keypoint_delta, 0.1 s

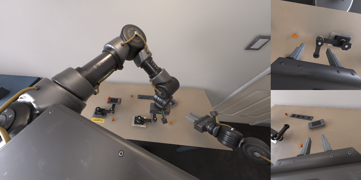R 370 590 245, -34 57 75, 91 -1 42, 34. L 148 582 243, 6 100 0, -98 6 17, 74. Head 25 52. Camera 701, 0 78 62, 100 0 0

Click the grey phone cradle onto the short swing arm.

R500500500 L504495510516505488518492519
